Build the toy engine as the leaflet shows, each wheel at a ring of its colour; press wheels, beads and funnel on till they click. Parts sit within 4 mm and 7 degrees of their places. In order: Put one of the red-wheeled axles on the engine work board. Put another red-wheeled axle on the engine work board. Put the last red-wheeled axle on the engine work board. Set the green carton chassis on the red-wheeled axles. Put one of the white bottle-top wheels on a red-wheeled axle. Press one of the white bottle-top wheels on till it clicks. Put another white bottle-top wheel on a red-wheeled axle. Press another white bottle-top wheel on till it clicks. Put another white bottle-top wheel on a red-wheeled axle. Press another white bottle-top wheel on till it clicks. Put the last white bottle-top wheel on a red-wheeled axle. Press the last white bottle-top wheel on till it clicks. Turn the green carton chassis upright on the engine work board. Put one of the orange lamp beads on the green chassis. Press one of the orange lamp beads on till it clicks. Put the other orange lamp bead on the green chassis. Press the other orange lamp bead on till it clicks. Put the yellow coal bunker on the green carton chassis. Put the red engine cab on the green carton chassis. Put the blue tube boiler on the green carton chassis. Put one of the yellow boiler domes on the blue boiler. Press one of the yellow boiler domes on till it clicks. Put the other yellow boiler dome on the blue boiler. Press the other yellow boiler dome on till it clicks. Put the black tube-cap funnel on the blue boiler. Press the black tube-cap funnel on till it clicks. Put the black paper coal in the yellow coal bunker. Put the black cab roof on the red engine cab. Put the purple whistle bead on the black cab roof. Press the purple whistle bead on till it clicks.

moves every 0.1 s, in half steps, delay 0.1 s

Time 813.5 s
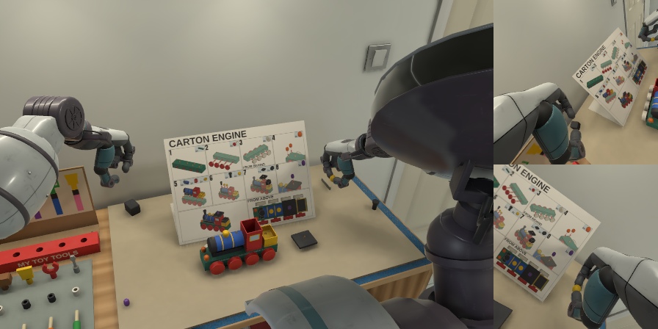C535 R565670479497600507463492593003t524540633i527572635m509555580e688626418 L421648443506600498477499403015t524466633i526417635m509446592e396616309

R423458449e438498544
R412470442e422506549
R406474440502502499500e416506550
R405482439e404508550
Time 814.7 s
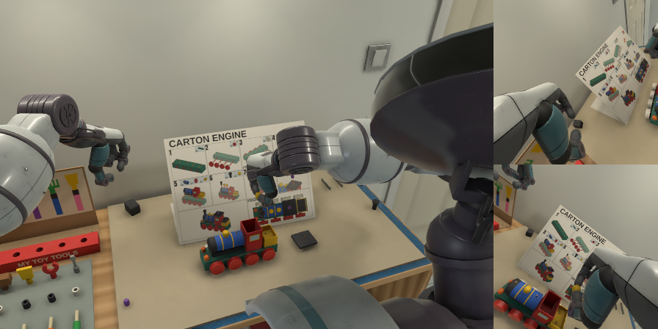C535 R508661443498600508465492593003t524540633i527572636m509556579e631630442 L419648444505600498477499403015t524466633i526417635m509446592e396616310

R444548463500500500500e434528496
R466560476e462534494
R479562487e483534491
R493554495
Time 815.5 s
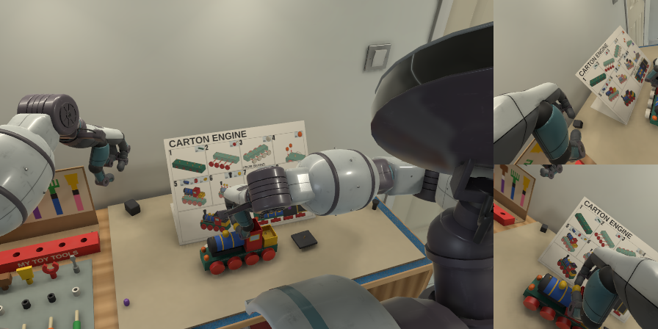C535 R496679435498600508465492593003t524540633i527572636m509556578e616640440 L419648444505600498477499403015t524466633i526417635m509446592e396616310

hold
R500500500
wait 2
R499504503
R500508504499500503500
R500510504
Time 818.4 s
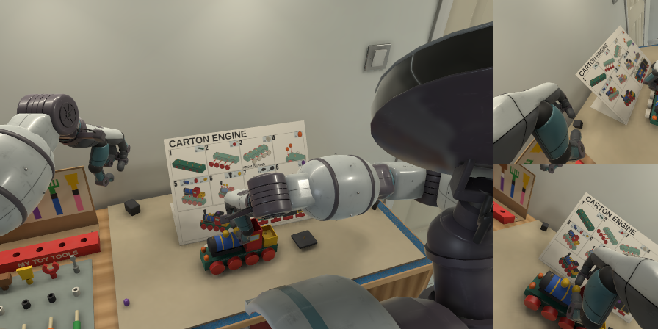C535 R496683436497600508465492593009t525536633i526576635m509556579e617643439 L419648444505600498477499403015t524466633i526417635m509446592e396616310

Rt499500500m500498509
R500498500t500502500m500500508
R500494500t500502500
R500486500m500501504e496486505
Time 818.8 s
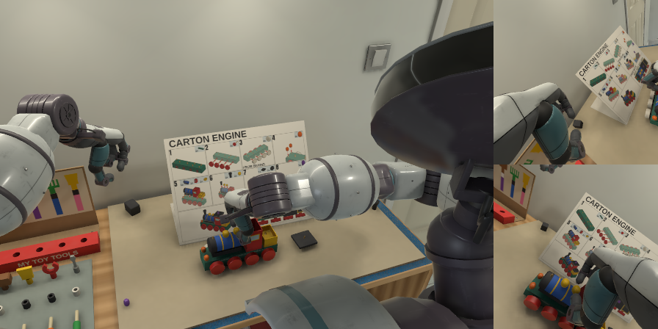C535 R496682436497600508465492593012t524535633i526581636m509554591e617643439 L419648444505600498477499403015t524466633i526417635m509446592e396616310

R500474500
R499474498
hold
R500498500
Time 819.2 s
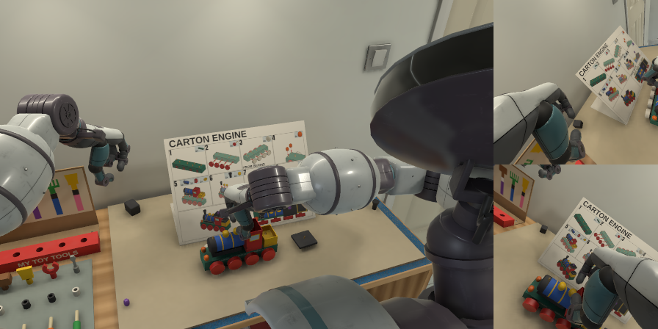C535 R496678436497600508465492593012t524535633i526581636m509554593e617640440 L419648444505600498477499403015t524466633i526417635m509446592e396616310

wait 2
Rt500503500i501496500
Rt500504500i501494500
hold
Rt500503500i500494500
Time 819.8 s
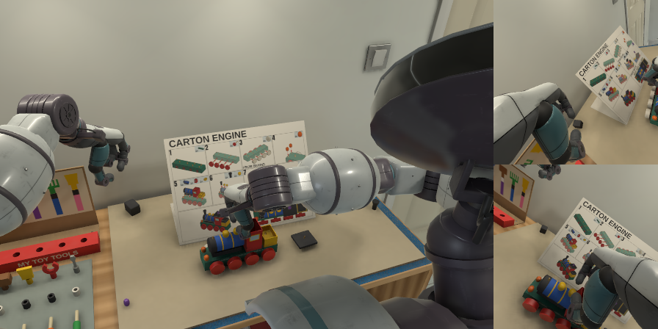C535 R496678436497600508465492593008t524537633i526578636m509554593e617640440 L419648444505600498477499403015t524466633i526417635m509446592e396616310

Ri500495500
Ri501495500
Rt500503500i501494500
Rt500504500i501495500
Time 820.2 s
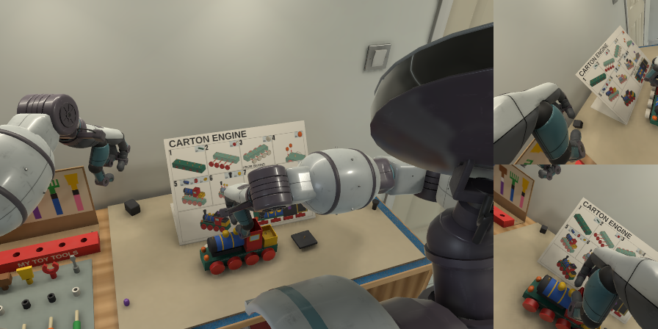C535 R496678436497600508465492593002t524540633i527571636m509554593e617640440 L419648444505600498477499403015t524466633i526417635m509446592e396616310

Rt500505500i500495500
Rt500505500
Rt500504500
Rt500504500
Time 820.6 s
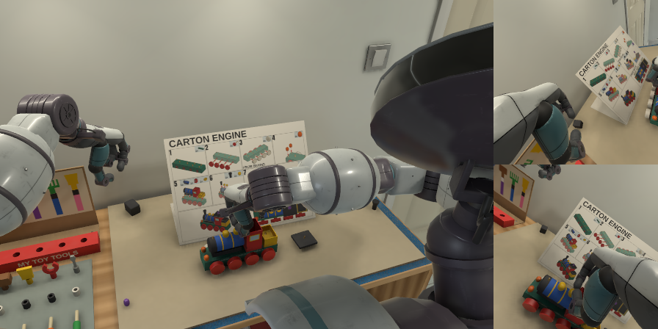C535 R496678436497600508465492593000t524546633i528565636m509554593e617640440 L419648444505600498477499403015t524466633i526417635m509446592e396616310

R500504500t500505500
R500512500t500500499i500499499
R500518500t501503497i501496497m500500499
R500516500t500501498i500497498m500499496
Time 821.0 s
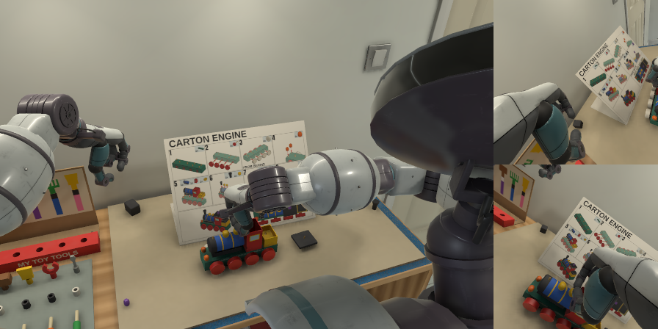C535 R496680436497600508465492593000t524548633i528565636m509554593e617641440 L419648444505600498477499403015t524466633i526417635m509446592e396616310

R500520500t501507497i501493497
R500524500t501512495i502489495m500500496
R502528499t502514494i503487493m500500496
R502530499m500500496
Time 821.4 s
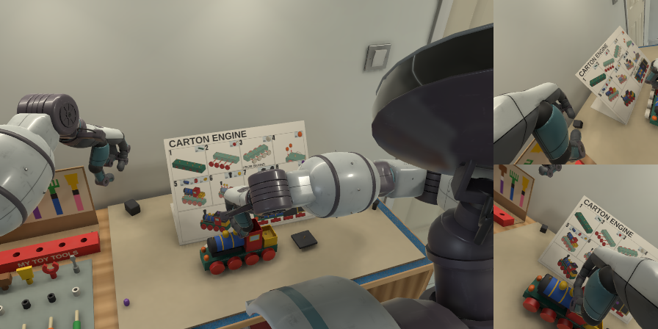C535 R496681436496600508465491593000t524549632i528564634m509554589e617642440 L419647443505600498477499403015t524466633i526417635m509446592e396616310

R500532500m500500496
Rm500500496
R501524502m500500496
R501514502m500500496e498496501
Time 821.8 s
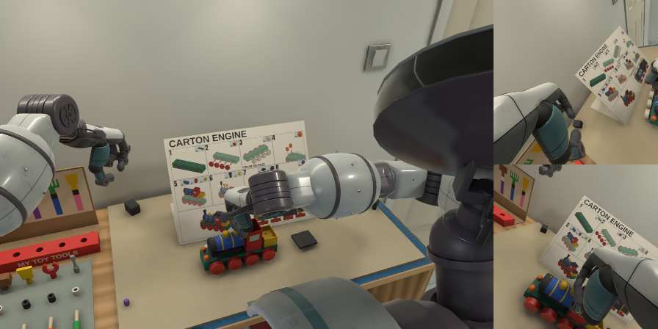C535 R496681436496600508465491593000t524549631i528564633m509554584e617642440 L419647443505600498477499403015t524466633i526417635m509446592e396616310

R501502502m500501497
R502492499m500501498
R502488499m500502498
hold
